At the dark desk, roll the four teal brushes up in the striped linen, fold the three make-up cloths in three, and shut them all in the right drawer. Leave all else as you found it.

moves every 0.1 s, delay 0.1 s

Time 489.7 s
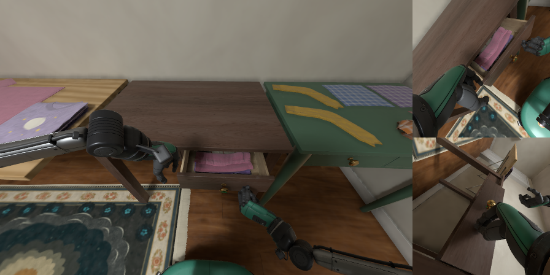C547 R535630304504519598400500504000t516547622i524548624m506544621r490543556l478542551e620566231 L471593300499597476458478412018t515476624i515430625m507457574r490459566l479461560e382541258 E503532

R503497520e497500509
R503497517
R503497514
hold
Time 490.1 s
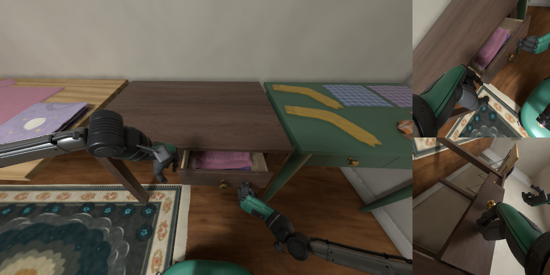C546 R535630308504519598400500504000t516547622i524548624m506544621r490543556l478542551e619566233 L471594300499597476458478412018t515476624i515430625m507457574r490459566l479461559e382541258 E503532

hold
R503498514
R503497516
R503497519
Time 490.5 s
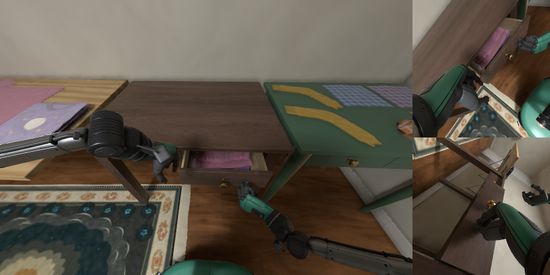C546 R535630309504519598400500504000t516547622i524548624m506544621r490543556l478542551e619566233 L471594300499597476458478412018t515476624i515430625m507457574r490459566l479461559e382541258 E503532

R503497521
R504497523
R504497524502501500500
R504497524
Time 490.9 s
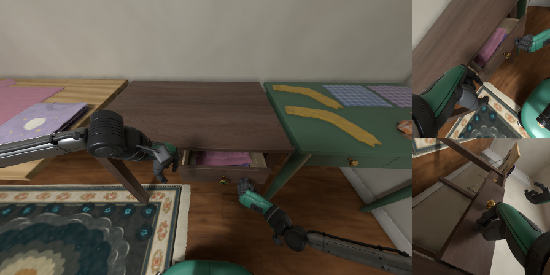C546 R536630313504519598400500504000t516547622i524548624m506544621r490543556l478542551e619567235 L471594300499597476458478412018t515476624i515430625m507457574r490459566l479461559e382541258 E503532

R504497524
R504497524
R504497524
R504497525
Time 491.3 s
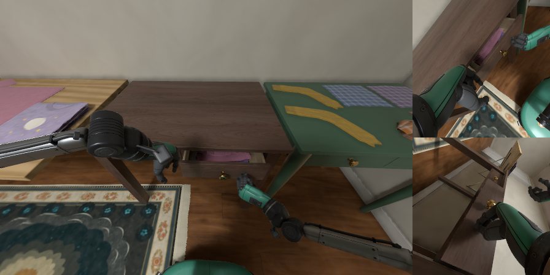C546 R536630318504518598400500504000t516547622i524548624m506544621r490543556l478542551e618567236 L471594300499597476458478412018t515476624i515430625m507457574r490459566l479461559e382541258 E503532

R504497524
R504497524
R504497524
R504497524
